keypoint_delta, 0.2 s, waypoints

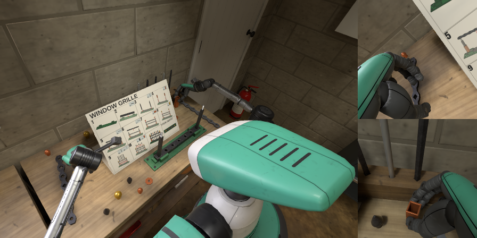R 104 748 906, -44 85 -27, -54 -1 84, 18, tips 15 28 125, 24 61 126, 7 62 125, -10 40 66, -22 39 60. L -243 662 361, 0 100 1, 71 1 -71, 40, tips 15 -20 124, 24 -74 126, 6 -74 126, -10 -40 66, -21 -39 60. Base. Camera 815, 11 71 69, 99 -15 0

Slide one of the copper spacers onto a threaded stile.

R500500500491500514509500486t501517495i499492497m499495497r500500498l501500498 L500500500497500503503500497t500500500i500499500m500499500r500500500l500501500 B500500500
